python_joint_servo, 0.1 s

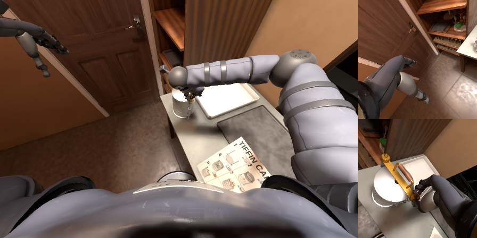R joints 88 17 -102 101 57 -101 129, 524 -62 1011, 0 0 -100, 72 -69 0, 17, tips 14 31 124, 24 62 124, 7 65 125, -10 43 56, -22 42 51. L joints 62 77 -29 112 78 -91 28, 480 401 1242, 0 0 -100, -100 0 0, 96, tips 15 12 123, 21 -106 124, 4 -106 125, -13 -107 122, -28 -104 102. Torso joints 788. Base. Camera 117 0 1483, 51 0 -86, 0 -100 0
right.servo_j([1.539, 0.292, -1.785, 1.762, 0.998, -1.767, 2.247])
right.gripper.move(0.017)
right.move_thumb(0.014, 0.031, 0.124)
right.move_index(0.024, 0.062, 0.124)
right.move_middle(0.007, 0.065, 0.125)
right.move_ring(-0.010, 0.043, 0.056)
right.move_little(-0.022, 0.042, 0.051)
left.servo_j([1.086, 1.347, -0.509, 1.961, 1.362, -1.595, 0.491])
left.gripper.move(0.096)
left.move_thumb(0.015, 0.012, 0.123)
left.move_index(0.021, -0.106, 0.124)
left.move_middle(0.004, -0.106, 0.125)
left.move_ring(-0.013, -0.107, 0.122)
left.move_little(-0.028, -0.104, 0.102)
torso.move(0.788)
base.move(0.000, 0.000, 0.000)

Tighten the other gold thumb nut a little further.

right.servo_j([1.524, 0.277, -1.774, 1.737, 1.014, -1.802, 2.297])
right.gripper.move(0.003)
right.move_thumb(0.016, 0.053, 0.116)
right.move_index(0.022, 0.053, 0.121)
right.move_middle(0.005, 0.053, 0.121)
right.move_ring(-0.011, 0.043, 0.056)
right.move_little(-0.021, 0.042, 0.051)
left.servo_j([1.083, 1.351, -0.512, 1.965, 1.362, -1.588, 0.494])
torso.move(0.790)
